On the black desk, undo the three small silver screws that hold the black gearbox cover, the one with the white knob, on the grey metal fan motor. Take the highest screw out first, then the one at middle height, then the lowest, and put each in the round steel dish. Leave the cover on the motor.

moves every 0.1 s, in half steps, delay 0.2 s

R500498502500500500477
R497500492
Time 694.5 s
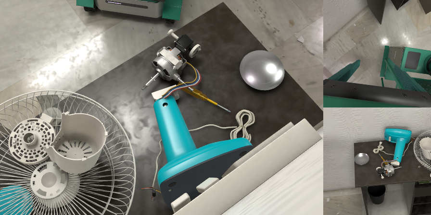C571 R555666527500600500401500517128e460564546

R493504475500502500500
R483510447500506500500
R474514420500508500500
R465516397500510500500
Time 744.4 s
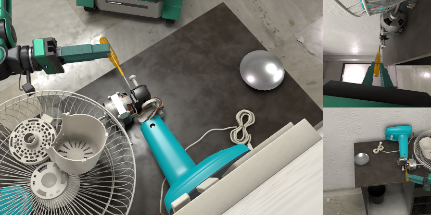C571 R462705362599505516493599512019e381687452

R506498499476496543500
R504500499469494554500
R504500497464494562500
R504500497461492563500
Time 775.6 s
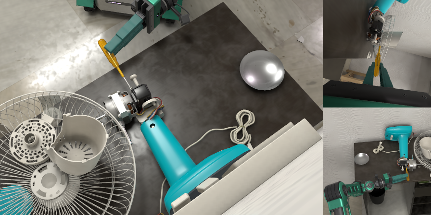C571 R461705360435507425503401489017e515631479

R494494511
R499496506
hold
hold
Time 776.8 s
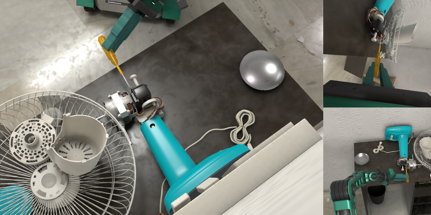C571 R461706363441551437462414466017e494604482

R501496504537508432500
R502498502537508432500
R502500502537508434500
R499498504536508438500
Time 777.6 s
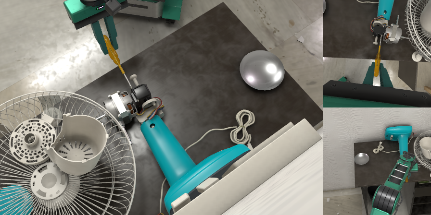C571 R462706363517598488413509451017e432598467

R500500502535510434500
R497498504535510434500
R499500504537510434500
R498502502537510436500
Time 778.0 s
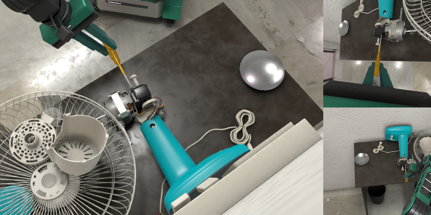C571 R462705363557581509425557465017e401625456

R499502504537510434500e451716459
R501502506539510433500
R501500506539510435500
R501502504532508444500
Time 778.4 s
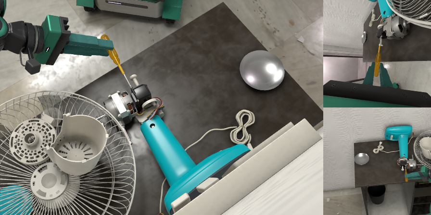C571 R462705363588543521458590489017e385661451

R501502506524506459500
R503502506513504478500
R503500504
hold
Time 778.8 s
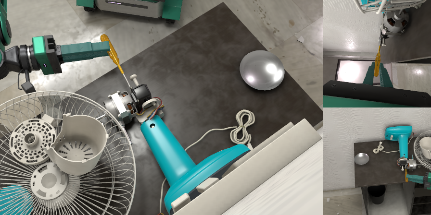C571 R462705363598506521492599510017e382685452

hold
hold
R504496503502500500500
hold
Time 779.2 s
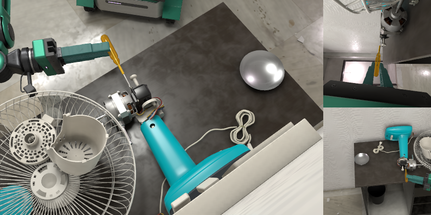C571 R462705363598504521493599511017e382685451

R504496501
R502498498
R504498499
hold
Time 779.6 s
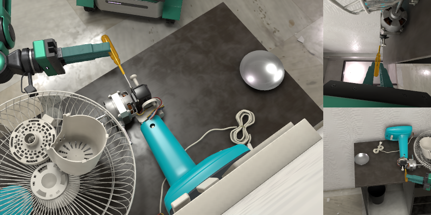C571 R463705363598504521493599512017e384685450

hold
R504498501492500511500
R504500501484498526500
R504498499476496543500
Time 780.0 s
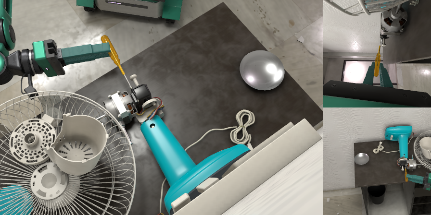C571 R462705362597505522493599511017e385684450

R504498499469494554500
R504498499464494562500
R502498498462492562500
R503498496462492562500
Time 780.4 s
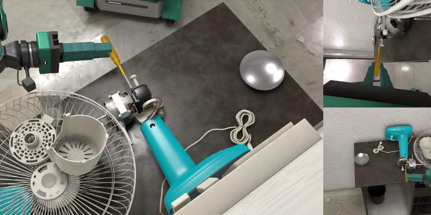C571 R462706362591534523466594495017e386665449

R503498496462492562500
R504498497462492560500
R503498496462490562500
R503498496462490562500
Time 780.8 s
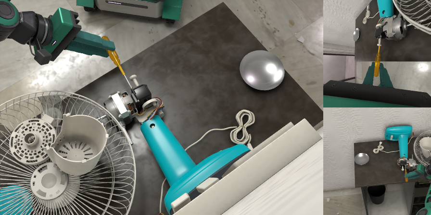C571 R462706362562578512428562468017e404622456

R503498496462490562500
R503496496464490560500
R501494496464488560500e645462531
R501496496464488560500
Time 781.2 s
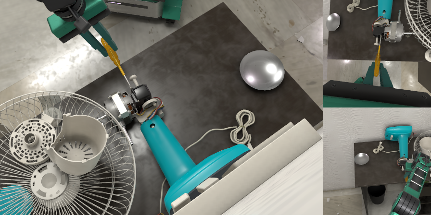C571 R462706362522597492413516453017e436598468

R503496496464488558500
R503496496464488560500
R503494496464488562500
R504496499464486562500
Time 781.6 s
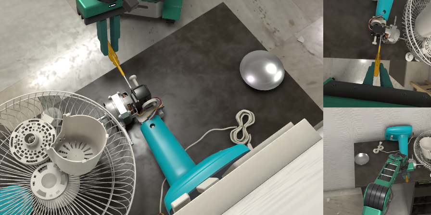C571 R462706362482593468420467450017e463592478

R504496499464486562500
R504494499463488564500
R504494499463488564500
R503496496466488562500
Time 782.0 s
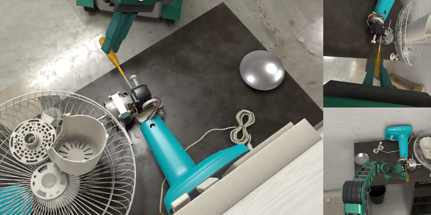C571 R461706362449566444448425459017e488600482

R504496499466488562500
R504496499471490555500
R504496499476492541500
R504498497487494524500
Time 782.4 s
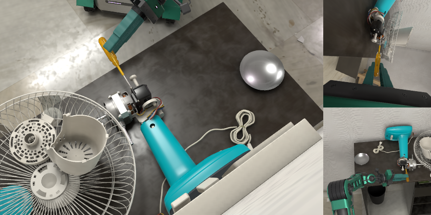C571 R461706362434524429488403479017e511623480

hold
hold
R502496502
R499496506502500500500
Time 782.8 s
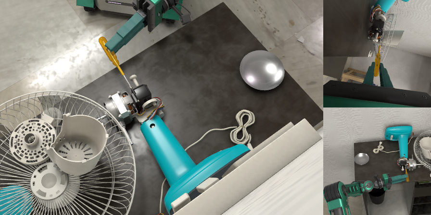C571 R461705362433508427503401487017e516631479

R499496508508502489500
R497498508516504472500
R497498506526506453500
R497500504534510440500
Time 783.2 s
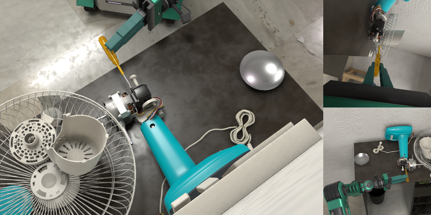C571 R461705362433514428497401483017e512623480

R501498504539510435500
R501498504539508433500
R504498503539508431500
R504498503539508433500
